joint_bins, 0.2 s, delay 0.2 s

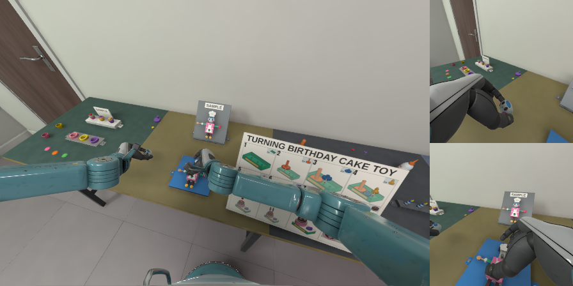R joints 46 14 -74 100 0 -64 113, 481 86 100, 17 64 -75, 97 -26 -1, 41, tips 15 8 124, 15 85 126, 6 43 74. L joints 77 62 -107 119 6 -63 155, 519 270 123, 49 -42 -77, -65 -76 0, 19, tips 15 -23 125, 15 -70 126, 7 -44 65. Torso joints 331. Base. Head 0 48. Camera 139 0 605, 67 0 -74, 0 -100 0

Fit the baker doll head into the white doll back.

140 128 139 146 144 105 124 109 128 128 128 128 128 128 128 128 128 128 128 128 128 128 128 128 10 128 128 128 128 128 128 128 128 128 128 128 128 128 128 128
